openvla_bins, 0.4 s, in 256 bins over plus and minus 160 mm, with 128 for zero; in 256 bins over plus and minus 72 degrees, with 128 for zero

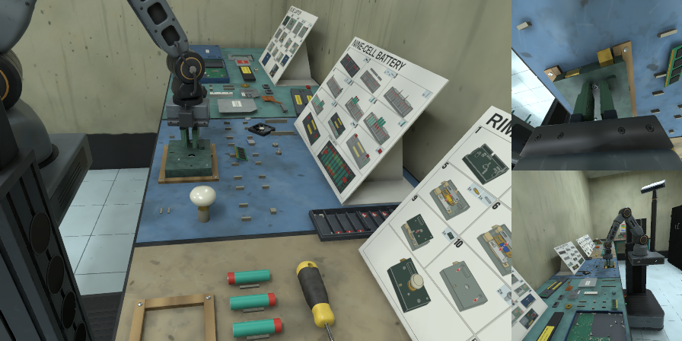R -162 -74 858, -4 86 52, 100 2 3, 13. Base. Camera 1225, 4 -86 -51

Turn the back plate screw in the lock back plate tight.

128 128 128 128 127 128 0 128 128 128
